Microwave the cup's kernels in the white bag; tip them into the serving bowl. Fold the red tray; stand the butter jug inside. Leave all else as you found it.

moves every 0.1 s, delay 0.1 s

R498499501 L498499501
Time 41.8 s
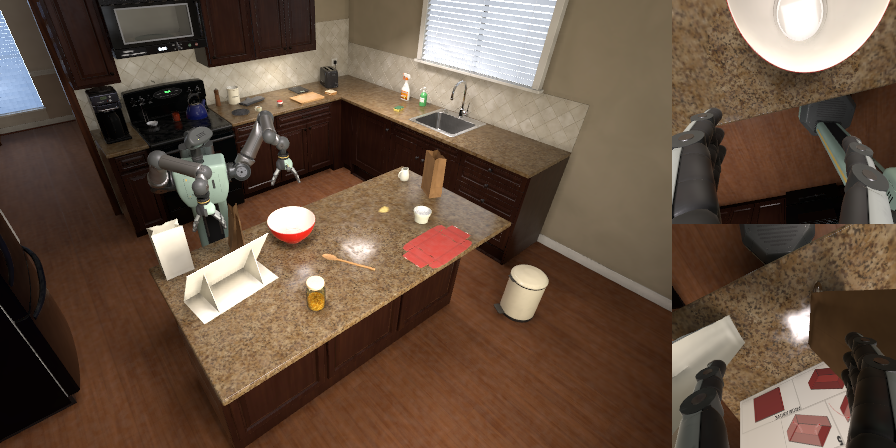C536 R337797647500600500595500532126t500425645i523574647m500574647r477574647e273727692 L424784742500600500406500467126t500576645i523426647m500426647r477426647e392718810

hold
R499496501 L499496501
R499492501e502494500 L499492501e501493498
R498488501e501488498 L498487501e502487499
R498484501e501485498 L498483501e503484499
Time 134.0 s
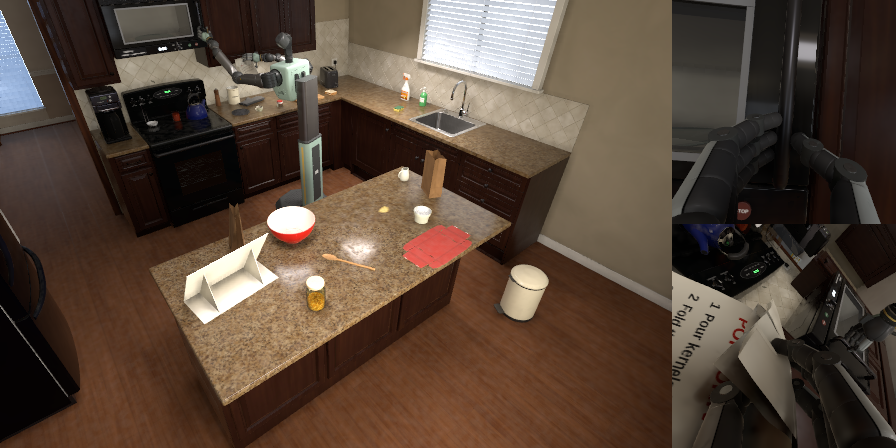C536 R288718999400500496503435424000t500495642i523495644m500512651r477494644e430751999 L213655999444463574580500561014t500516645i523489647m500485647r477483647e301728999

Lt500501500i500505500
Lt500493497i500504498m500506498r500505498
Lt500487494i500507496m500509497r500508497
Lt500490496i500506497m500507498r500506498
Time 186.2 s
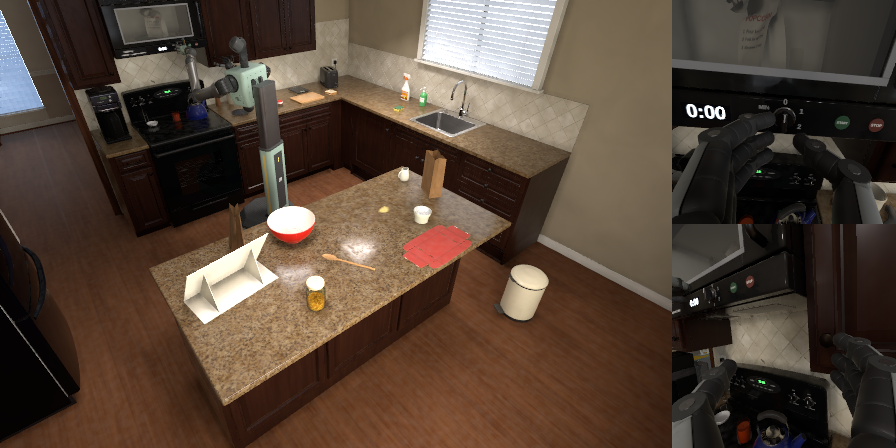C536 R239719999411474537538500593105t500437645i523561647m500561646r477561646e308795999 L174683999439500580580500561020t500520644i523481646m500482646r477481647e227749999

L501498498
hold
hold
hold
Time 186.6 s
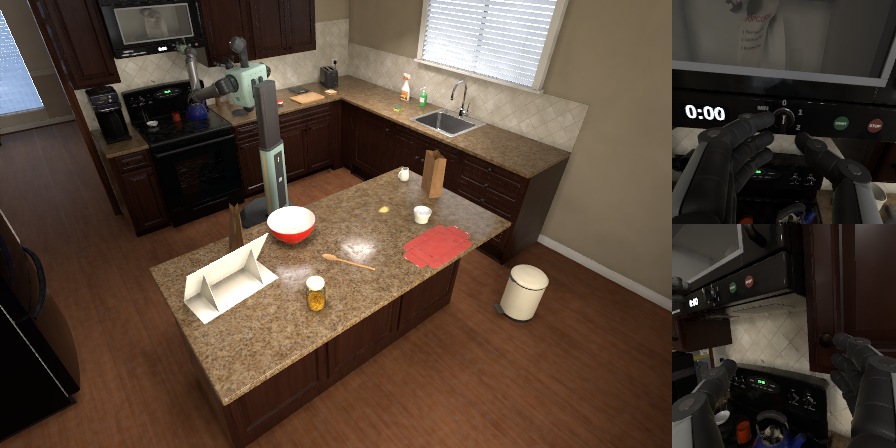C536 R239719999411474537538500593105t500437645i523561647m500561646r477561646e308795999 L175682999439500580580500561022t500521645i523481646m500481646r477481647e227749999

L493500509
L485502521500500499500
L482503526
L483503523
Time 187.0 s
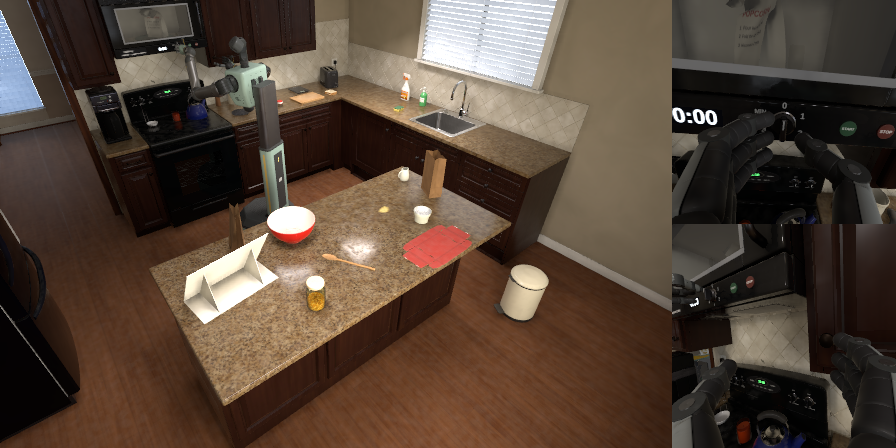C536 R239719999411474537538500593105t500437645i523561647m500561646r477561646e308795999 L171683999440500580580500560022t500521645i523481646m500481646r477481647e227746999

L490501512
hold
L502499498
hold
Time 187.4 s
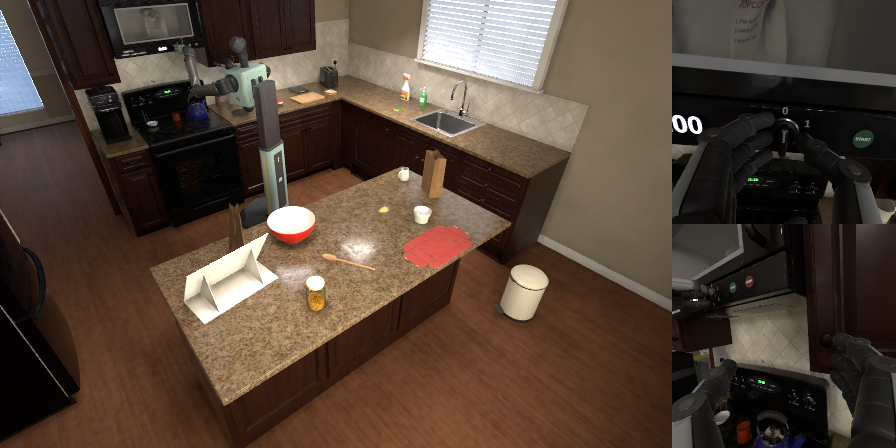C536 R239719999411474537538500593105t500437645i523561647m500561646r477561646e308795999 L166684999439500580580500561024t500521645i523481646m500480646r477481647e227742999

hold
hold
L500500499m500502500
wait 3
Lt500496500i500503500m500501500r500504500
Lt500494500i500505500m500499500r500505500
